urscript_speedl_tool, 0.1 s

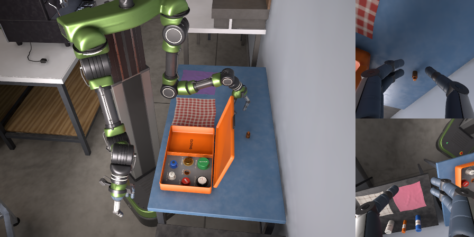R -254 1052 603, 1 100 0, 30 0 95, 66, tips 0 -42 145, 12 41 147, -12 40 146. L 305 1220 1292, 6 97 -23, 96 1 28, 43, tips 0 30 145, 12 -30 146, -12 -29 147. Base. Camera 1334, -3 70 71, 100 5 0

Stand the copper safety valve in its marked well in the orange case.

speedl(in_tool([0.000, 0.000, 0.000, 0.00, 0.00, 0.00]), a=5) # right
rq_move(122) # right
set_thumb([0.000, 0.000, 0.000]) # right
set_index([0.000, 0.000, 0.000]) # right
set_middle([0.000, 0.000, 0.000]) # right
speedl(in_tool([-0.181, 0.064, 0.118, 0.22, -0.26, 0.95]), a=5) # left
rq_move(168) # left
set_thumb([0.000, 0.000, 0.000]) # left
set_index([0.000, 0.000, 0.000]) # left
set_middle([0.000, 0.000, 0.000]) # left
set_base([0.000, 0.000, 0.00])
